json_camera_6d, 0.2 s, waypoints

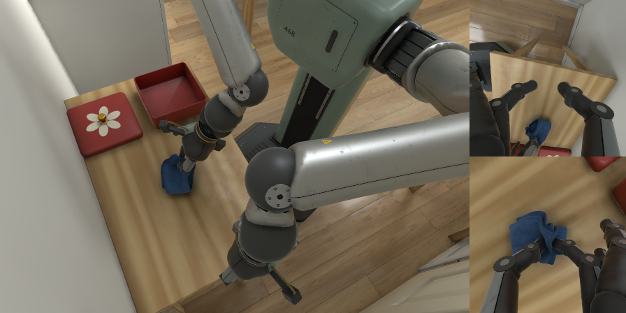R -134 9 813, -48 41 77, 3 -88 48, 2, tips 0 -9 145, 23 78 145, 0 10 146, -23 77 145. L 25 207 612, -7 48 87, -81 49 -33, 28, tips 0 23 145, 23 -99 133, 0 -23 147, -23 -99 133. Base. Camera 784, 7 -48 -87
{"right": {"position": [-0.134, 0.009, 0.813], "rotation": [-0.875, -0.255, -0.412, 0.028, -0.875, 0.483], "gripper": 0.002, "thumb": [0.000, -0.009, 0.145], "index": [0.023, 0.078, 0.145], "middle": [0.000, 0.010, 0.146], "ring": [-0.023, 0.077, 0.145]}, "left": {"position": [0.025, 0.207, 0.612], "rotation": [0.587, 0.729, -0.352, -0.807, 0.488, -0.334], "gripper": 0.028, "thumb": [0.000, 0.023, 0.145], "index": [0.023, -0.099, 0.133], "middle": [0.000, -0.023, 0.147], "ring": [-0.023, -0.099, 0.133]}, "base": [0.000, 0.000, 0.000]}

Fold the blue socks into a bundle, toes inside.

{"right": {"position": [-0.134, 0.006, 0.821], "rotation": [-0.875, -0.255, -0.411, 0.029, -0.876, 0.481], "gripper": 0.000, "thumb": [0.000, 0.016, 0.130], "index": [0.023, 0.079, 0.144], "middle": [0.000, -0.025, 0.124], "ring": [-0.023, 0.078, 0.145]}, "left": {"position": [0.025, 0.207, 0.612], "rotation": [0.587, 0.729, -0.352, -0.806, 0.488, -0.334], "gripper": 0.028, "thumb": [0.000, 0.023, 0.145], "index": [0.023, -0.102, 0.129], "middle": [0.000, -0.023, 0.147], "ring": [-0.023, -0.102, 0.129]}, "base": [0.000, 0.000, 0.000]}
